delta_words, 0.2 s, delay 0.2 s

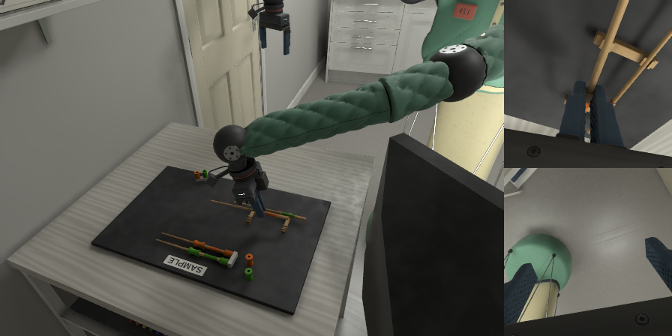R 60 393 1261, 0 100 0, -65 0 76, 110. L -16 608 624, 26 96 -6, 21 1 98, 7. Base. Camera 1492, -4 60 80, 100 6 0

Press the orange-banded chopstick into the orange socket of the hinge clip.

R right 0 L left 50 up 29 away 30 tipaway 2 ccw 12 tipleft 13 close 6 B500500500
